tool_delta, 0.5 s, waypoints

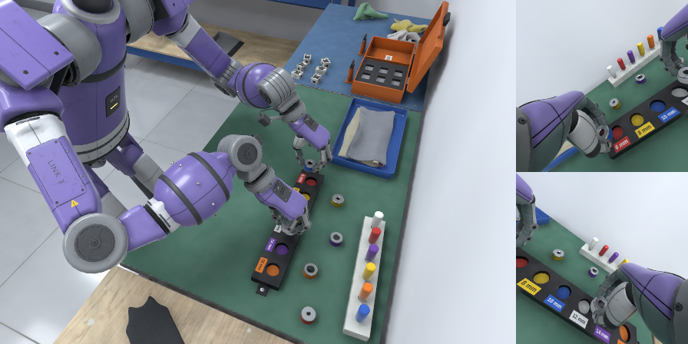R 65 667 467, 0 100 0, 92 0 -39, 22, tips 15 29 124, 24 67 125, 6 67 124, -10 43 56. L 133 661 651, 0 100 0, -92 0 39, 23, tips 15 -29 124, 24 -66 125, 6 -67 125, -10 -43 55. Base. Camera 731, 0 73 68, 100 0 0

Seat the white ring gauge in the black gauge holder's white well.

R513502509498500500486t501510497i499495499m501495498r500500500 L500500500501500500485t501489497i499506499m500507498r500501501 B500500500
